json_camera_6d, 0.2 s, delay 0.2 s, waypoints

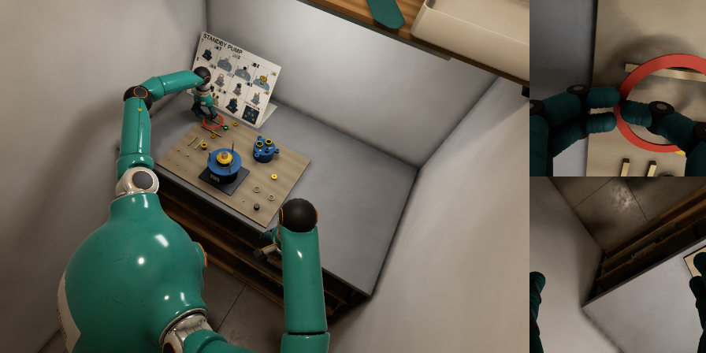R 39 210 822, -11 57 82, -49 -74 45, 126, tips 0 -75 146, 12 74 147, -12 74 147. L -274 -270 1501, -9 57 82, 90 41 -18, 1, tips 0 11 129, 12 -7 131, -12 -8 131. Base. Camera 1145, 11 -57 -82
{"right": {"position": [0.039, 0.210, 0.822], "rotation": [-0.865, 0.352, -0.356, -0.490, -0.745, 0.453], "gripper": 0.126, "thumb": [0.000, -0.075, 0.146], "index": [0.012, 0.074, 0.147], "middle": [-0.012, 0.074, 0.147]}, "left": {"position": [-0.274, -0.270, 1.501], "rotation": [0.433, -0.716, 0.548, 0.896, 0.406, -0.178], "gripper": 0.001, "thumb": [0.000, 0.011, 0.129], "index": [0.012, -0.007, 0.131], "middle": [-0.012, -0.008, 0.131]}, "base": [0.000, 0.000, 0.000]}

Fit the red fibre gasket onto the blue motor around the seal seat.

{"right": {"position": [0.039, 0.210, 0.822], "rotation": [-0.865, 0.352, -0.356, -0.490, -0.745, 0.453], "gripper": 0.126, "thumb": [0.000, -0.075, 0.146], "index": [0.012, 0.074, 0.147], "middle": [-0.012, 0.074, 0.147]}, "left": {"position": [-0.285, -0.277, 1.501], "rotation": [0.431, -0.709, 0.558, 0.896, 0.409, -0.172], "gripper": 0.000, "thumb": [0.000, 0.008, 0.127], "index": [0.012, -0.005, 0.130], "middle": [-0.012, -0.005, 0.129]}, "base": [0.000, 0.000, 0.000]}
